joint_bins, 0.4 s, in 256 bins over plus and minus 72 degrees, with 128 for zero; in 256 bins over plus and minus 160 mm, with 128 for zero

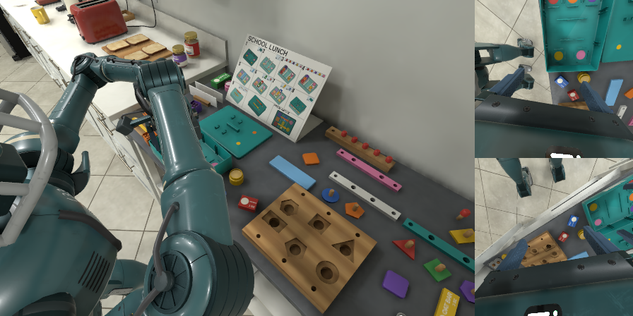R joints 124 3 -87 86 -56 96 -94, 346 69 301, 0 0 -100, 0 100 0, 110. L joints 114 64 -91 121 110 -102 -31, 359 259 212, 0 0 -100, 100 1 0, 110. Torso joints 374. Base. Camera 316 -320 730, 25 62 -74, 92 -40 -3

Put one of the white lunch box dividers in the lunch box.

128 128 128 128 128 128 128 255 128 128 128 128 128 128 128 255 128 112 186 120
